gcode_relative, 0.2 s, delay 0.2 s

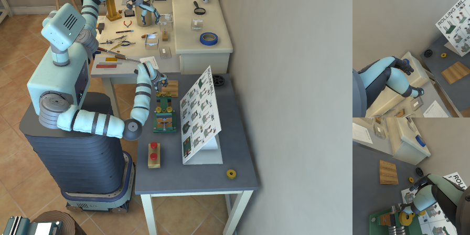R 469 117 168, 0 0 -100, 69 72 0, 27, tips 13 13 105, 13 67 105, 5 36 62. L 399 393 382, 0 0 -100, -98 -18 0, 48, tips 13 -9 104, 17 -69 106, 4 -70 105. Base. Camera 586 -910 1113, -3 66 -75, 100 4 0

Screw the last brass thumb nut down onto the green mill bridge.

T1 G91 G1 X-2.3 Y-14.1 Z0.1 A-1.8 B-2.1 C6.4 S12.2
T1 M100 (thumb) 0.7 9.6 -1.6
T1 M100 (index) 0.5 -9.4 -1.5
T1 M100 (middle) 0.0 -0.2 -1.8
T2 G91 G1 X-0.7 Y-0.5 Z0.4 A0.0 B0.0 C0.0 S48.5
